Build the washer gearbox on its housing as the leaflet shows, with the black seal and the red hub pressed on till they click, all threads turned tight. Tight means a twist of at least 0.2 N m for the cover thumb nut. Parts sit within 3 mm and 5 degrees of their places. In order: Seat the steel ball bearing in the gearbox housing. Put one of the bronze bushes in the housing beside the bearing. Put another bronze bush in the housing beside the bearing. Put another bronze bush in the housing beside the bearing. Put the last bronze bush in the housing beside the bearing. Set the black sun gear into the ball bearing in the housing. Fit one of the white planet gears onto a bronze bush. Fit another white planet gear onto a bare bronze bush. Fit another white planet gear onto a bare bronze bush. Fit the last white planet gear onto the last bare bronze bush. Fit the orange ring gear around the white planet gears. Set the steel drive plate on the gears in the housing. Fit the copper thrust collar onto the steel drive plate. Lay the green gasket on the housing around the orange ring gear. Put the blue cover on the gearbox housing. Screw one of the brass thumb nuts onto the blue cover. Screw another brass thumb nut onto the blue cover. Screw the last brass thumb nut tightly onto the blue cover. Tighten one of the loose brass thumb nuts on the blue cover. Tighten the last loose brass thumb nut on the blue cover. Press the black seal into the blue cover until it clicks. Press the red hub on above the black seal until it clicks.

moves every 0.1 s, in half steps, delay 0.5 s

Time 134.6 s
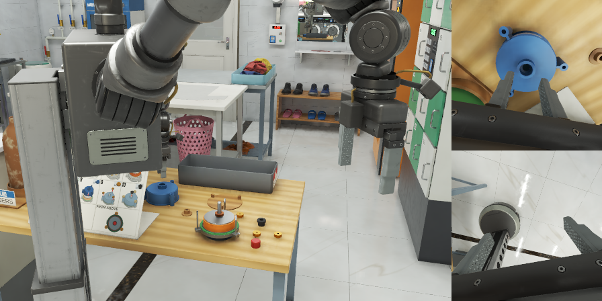C519 R554567416500600500526500403110e501482386 L438666655500600500538500407040e402546664

L500500500500502500512
hold
L500500500500500500500
hold
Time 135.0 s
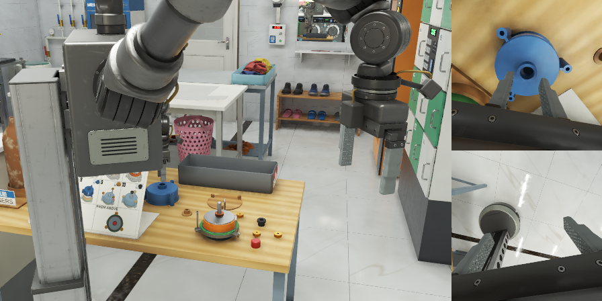C519 R555567416500600500526500403110e501482386 L438668655500600500536500407040e404547665

L500506500
L502520499
L501532497
L501540497e526524501
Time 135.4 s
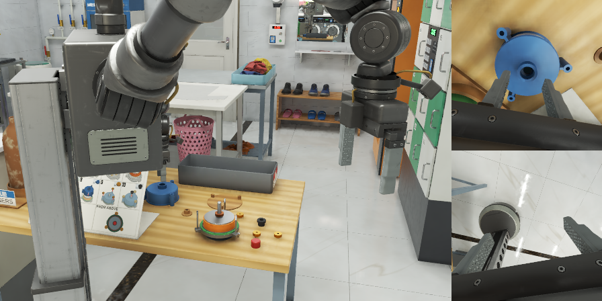C519 R555567416500600500526500403110e501482386 L438668655500600500535500406052e404547665

L500536500
L497528499
L500516500
hold
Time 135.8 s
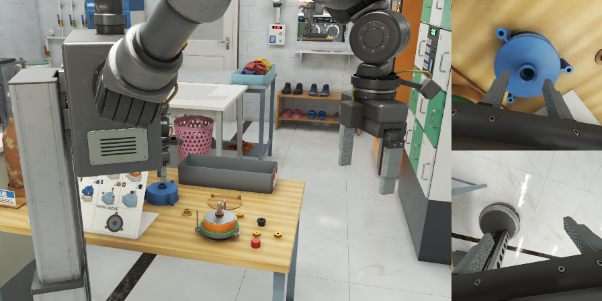C519 R554567416500600500526500403110e501482386 L438671655500600500536500407052e405548665

hold
hold
L500500500500500500460
L500500500500500500460
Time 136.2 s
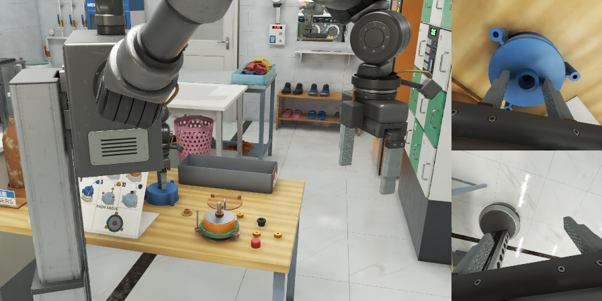C519 R555567416500600500526500403110e501482386 L438677655500600500536500407052e410552665

L500500500500500500460
hold
L500500500500500500463
hold
L500496500
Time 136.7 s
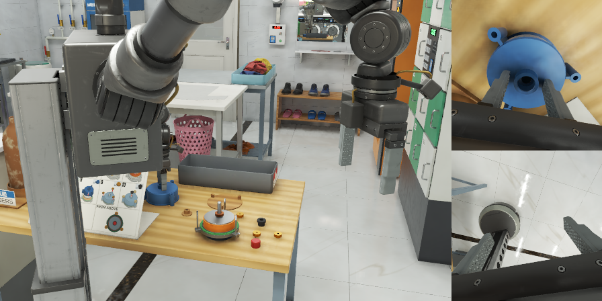C519 R555567416500600500526500403110e501482386 L438678655500600500536500407052e410552665

L504478494
L512456487500498500500
L532434465499496498500
L547422444500494500500
L562422426500494500500
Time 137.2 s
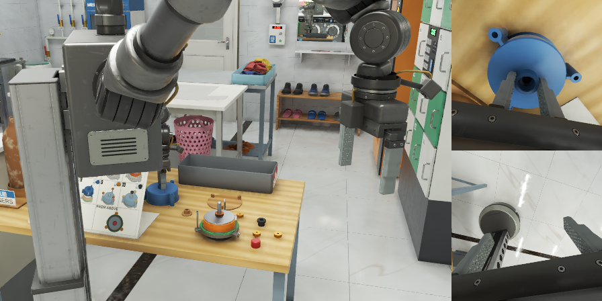C519 R555567416500600500526500403110e501482386 L438678655500600500536500407035e410552665

L567430422500494500500
L570440420
L572444418500496500500
L572446418500496500500e601510503
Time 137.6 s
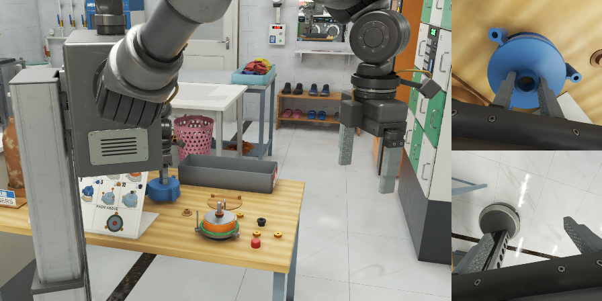C519 R555567417500600500526500403110e501482386 L441669651500600500537500407035e407550665

L573448415500494500500e616506501
L575448414500494500500e628502495
L572452413498494501500e634502482
L574454412498494501500e643492472
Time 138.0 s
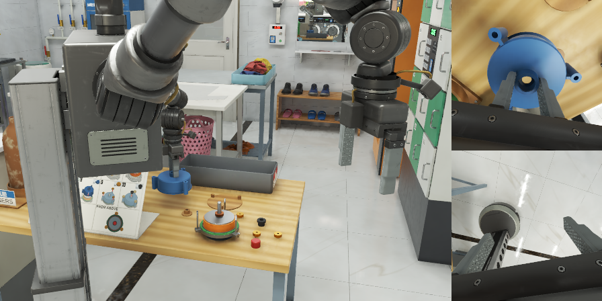C519 R555567416500600500526500403110e501482386 L454656636500600500540500409035e413549666

L573456411500494500500e655478459
L574462412500494500500e654468444
L575468410500494500500e652454432
L575484410e639464422
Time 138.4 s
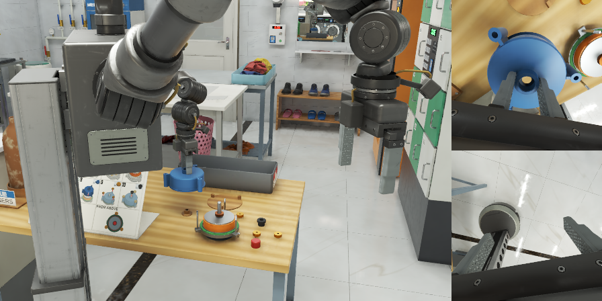C519 R555567416500600500526500403110e501482386 L467647620500600500544500410035e433551666

L574502412500496500500
L558540431500496500500
L535568457499496498500
L515572482499496498500
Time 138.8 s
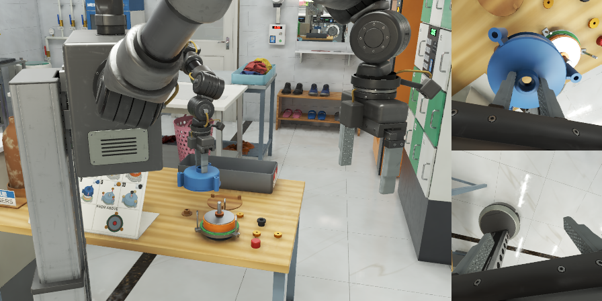C519 R555567416500600500526500403110e501482386 L481639604500600500547500412035e462548658

L503554497
L499526503
hold
hold
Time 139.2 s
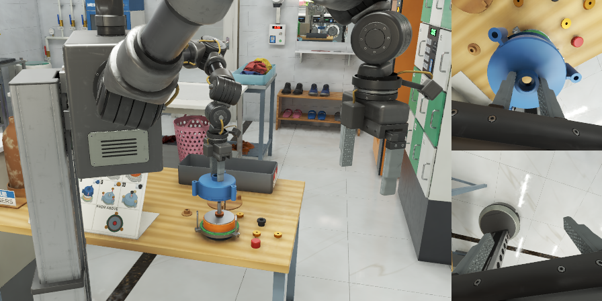C519 R555567416500600500526500403110e501482386 L494642588499600500550501413035e486546643

L499498498
hold
L498500501
L499502503
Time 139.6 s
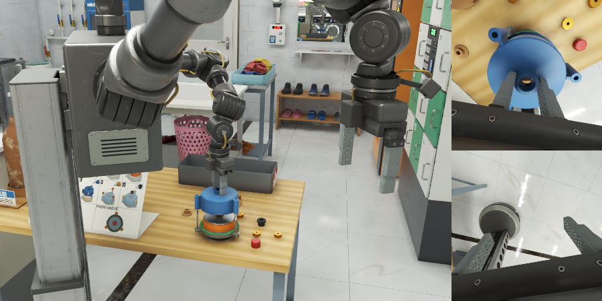C519 R555567417500600500526500403110e501482386 L495652587500600500551500414035e487555640

L500506500
L500508500
L499510498
L498510501
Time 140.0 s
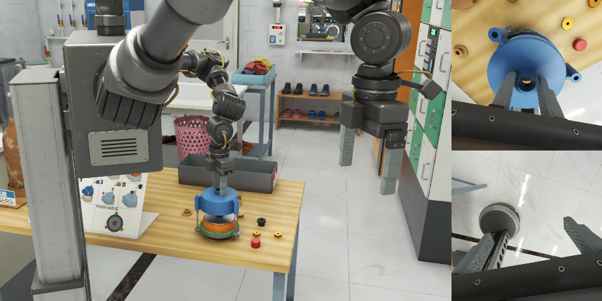C519 R555567416500600500526500403110e501482386 L495652587500600500551500414035e487555641

L498512501
L500510500
L500510500
L500510500
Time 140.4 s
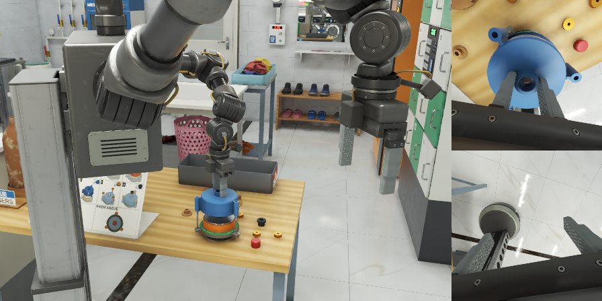C519 R555567416500600500526500403110e501482386 L495654587500600500551500414035e487556640

L500510500
L500510500
L500510500
L498510501
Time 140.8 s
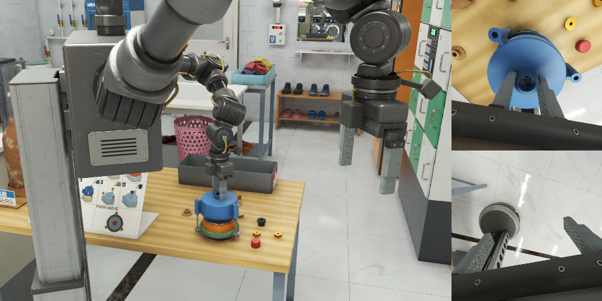C519 R555567416500600500526500403110e501482386 L495656587500600500551500414035e487558640

L499512498
L499512498
L500510500
L501508502
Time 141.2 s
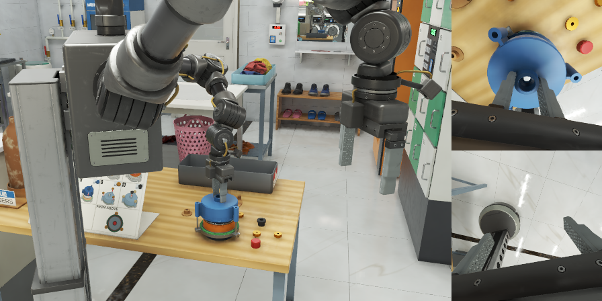C519 R555567416500600500526500403110e501482386 L495659587500600500551500414035e486560640

L500510500
L498510501e500504496
L498510501e500504496
L500510500e499504498
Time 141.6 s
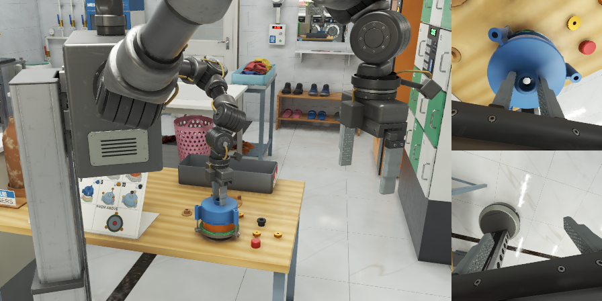C519 R555567416500600500526500403110e501482386 L495661587500600500551500414035e486562640

L499512498e501506497
L499510498
L500510500
L500510500
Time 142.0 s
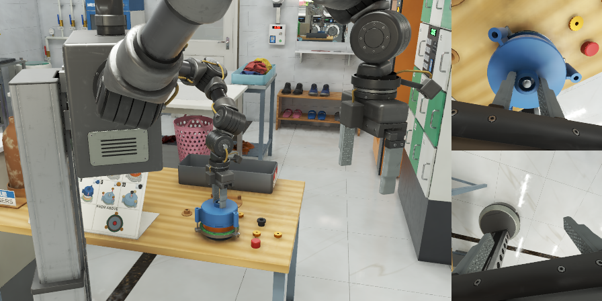C519 R555567416500600500526500403110e501482386 L495664587500600500551500414035e486564640

L500510500
L498510501
L498508501
hold
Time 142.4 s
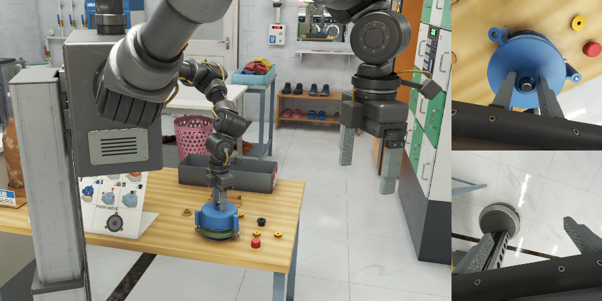C519 R555567416500600500526500403110e501482386 L495666587500600500551500414035e486565639

hold
hold
L500500500500500500511
hold
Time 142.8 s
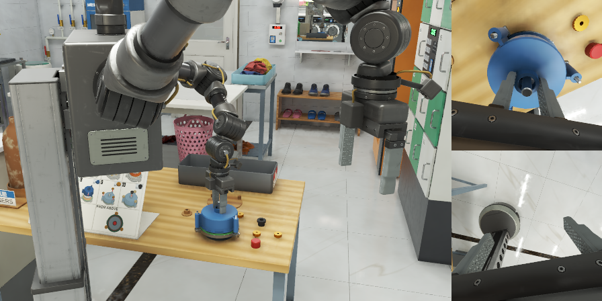C519 R555567416500600500526500403110e501482386 L495669587500600500551500414035e485567639

hold
hold
hold
hold
L500480500500496500500
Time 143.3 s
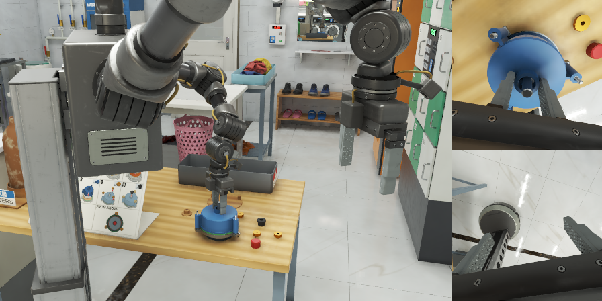C519 R555567416500600500526500403110e501482386 L495669587500600500551500414044e485567639

L500456500500488500500
L504422499500468500500
L510404498500446500500
L530402495500432500500
L548424492500428500500e524440491
L571474490500428500500e531470475
L588522488500426500500
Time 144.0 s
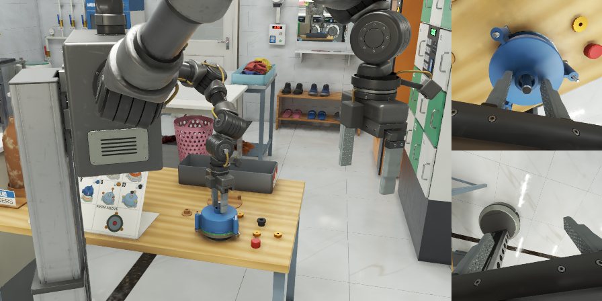C519 R555567416500600500526500403110e501482386 L495666587500600500553500415046e486565639

L591556487499428503500
L589566488500428500500
L577578490500428500500
L563588491499428498500
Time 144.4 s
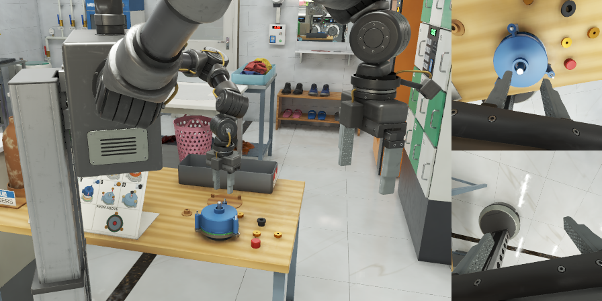C519 R554567416500600500526500403110e501482386 L500649586500600500582500442046e488553640

L543598495499430498500
L528596496501436497500
L512580498502450499500
L504554500500466500500
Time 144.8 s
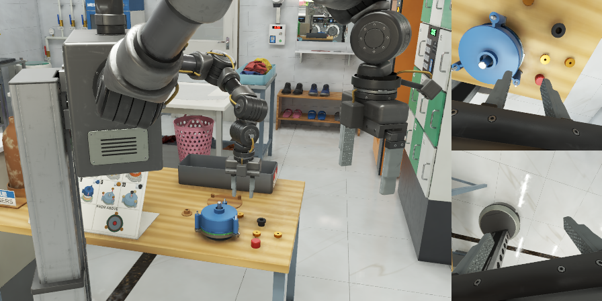C519 R555567416500600500526500403110e501482386 L517656584499600500599501487046e494558632

L500526500499482498500
hold
hold
hold
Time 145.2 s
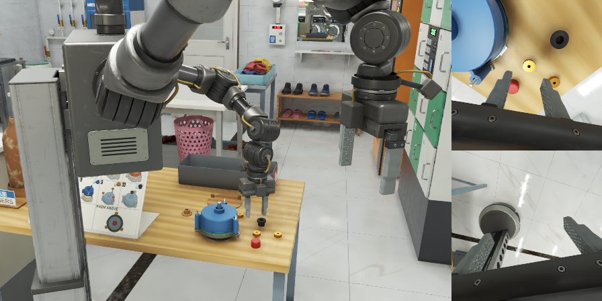C519 R555567416500600500526500403110e501482386 L526673583500600500595500532046e496571624

hold
L501514502500500500494
L501528502e504510488
L501540502
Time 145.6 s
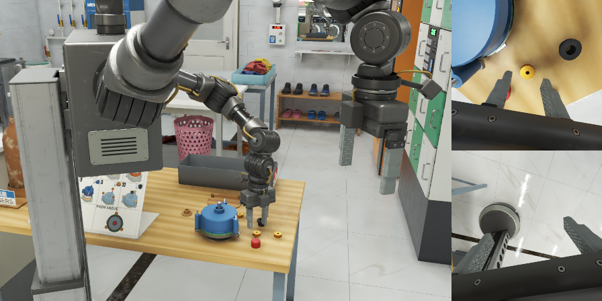C519 R555567416500600500526500403110e501482386 L527680582500600500588500547046e495577622

L501538502
L500532500
L500522500
hold
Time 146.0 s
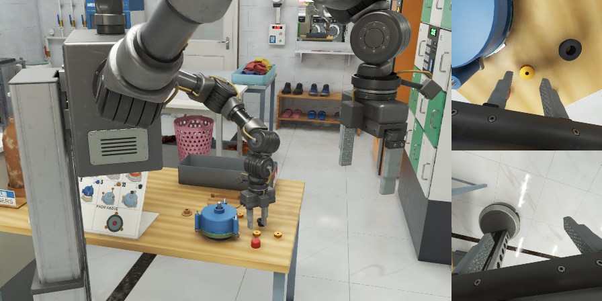C519 R555567416500600500526500403110e501482386 L527682583500600500588500547040e495577622

hold
hold
L500500500500500500460
hold
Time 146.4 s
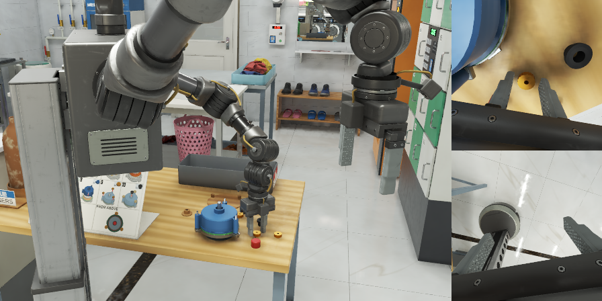C519 R555567416500600500526500403110e501482386 L527688583500600500588500547040e495581619

hold
hold
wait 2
L500496500
L500480500500496500500
